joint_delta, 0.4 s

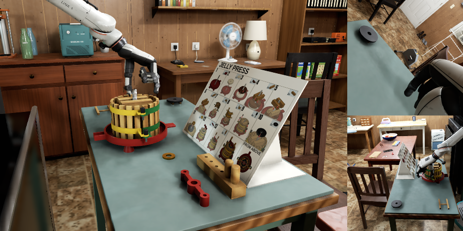R joints -17 9 113 -53 35 38, 645 107 145, 3 -21 -98, 100 0 3, 54, tips 24 14 176, 22 117 177, 9 62 105, -14 57 92, -30 55 82. Torso joints 400. Base. Camera 225 -959 414, 44 84 -31, 89 -46 0

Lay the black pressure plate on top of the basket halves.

R491619371585466437513t497492501i500510501m500500500r500500502l500501502 B500500500
